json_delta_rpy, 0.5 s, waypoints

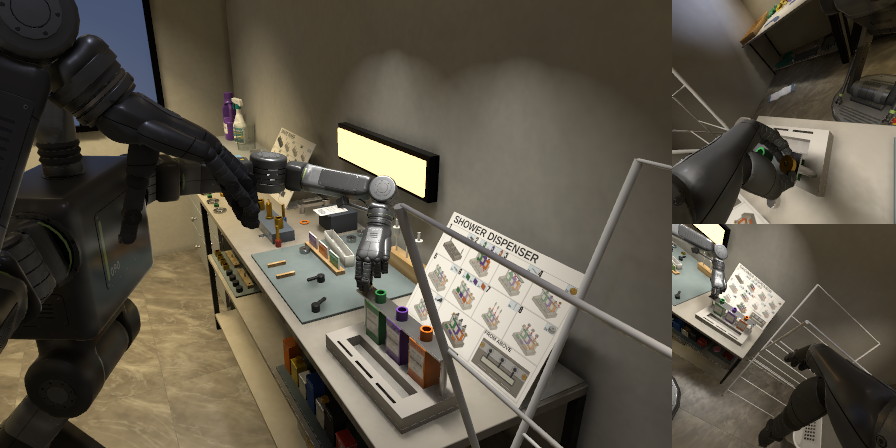R 323 -343 548, 0 0 -100, 89 45 0, 96, tips 15 -12 123, 21 106 124, 4 106 125, -13 107 122, -28 104 102. L 532 242 155, 1 -1 -100, 30 95 -1, 18, tips 15 -31 124, 23 -65 125, 6 -64 125, -10 -43 56, -22 -42 51. Base. Camera 488 -822 736, -2 93 -37, 100 2 -2

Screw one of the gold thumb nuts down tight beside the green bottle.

{"right": {"position": {"x": -0.9, "y": -1.1, "z": 0.0}, "rotation": {"roll": 0.1, "pitch": 0.0, "yaw": 0.0}, "thumb": {"thumb_x": 0.0, "thumb_y": 0.1, "thumb_z": 0.0}}, "left": {"position": {"x": -1.0, "y": -1.2, "z": 0.3}, "rotation": {"roll": 0.4, "pitch": 0.4, "yaw": -22.4}, "grip": 0.24, "thumb": {"thumb_x": 0.0, "thumb_y": 1.7, "thumb_z": 0.2}, "index": {"index_x": 0.0, "index_y": -2.7, "index_z": -0.1}, "middle": {"middle_x": 0.0, "middle_y": -3.0, "middle_z": 0.0}, "ring": {"ring_x": -0.2, "ring_y": -0.1, "ring_z": -0.3}, "little": {"little_x": 0.6, "little_y": 0.9, "little_z": 0.6}}, "base": {"forward": -0.1, "left": 0.1, "turn_left": 0.0}}
